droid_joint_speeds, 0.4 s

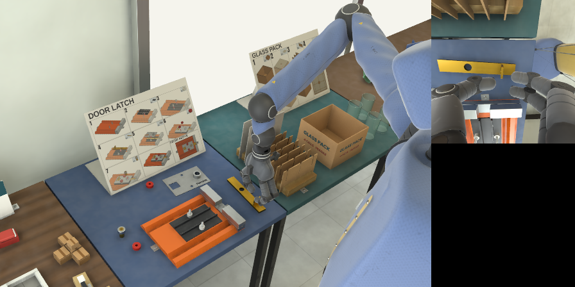R joints 101 53 -124 131 -67 -9 7, 518 -288 58, -4 0 -100, -92 38 4, 26, tips 0 -25 159, 15 24 160, -15 23 160. Torso joints 785. Base. Camera 73 861 1283, 37 -68 -64, -85 -52 7

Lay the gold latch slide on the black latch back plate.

[-0.01, 0.00, 0.00, 0.00, 0.01, -0.02, 0.00, 0.83, 0.000, 0.000, 0.000, 0.000, 0.000, 0.000, 0.000, 0.000, 0.000, 0.000, 0.000, 0.000, 0.000]
